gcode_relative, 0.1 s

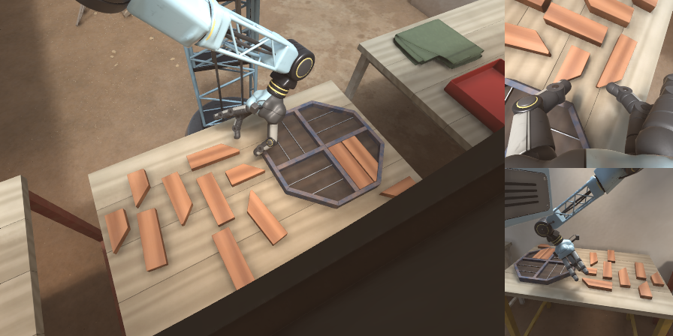R 514 -5 893, 28 -52 -81, -82 -56 7, 64, tips 0 -45 176, 30 125 157, 0 43 178, -30 125 157. Base. Camera 983 -105 1586, -47 12 -88, 22 97 1

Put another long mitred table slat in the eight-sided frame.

G91 G1 X-4.0 Y-20.3 Z0.0 A0.3 B-0.3 C-3.7 S64.5
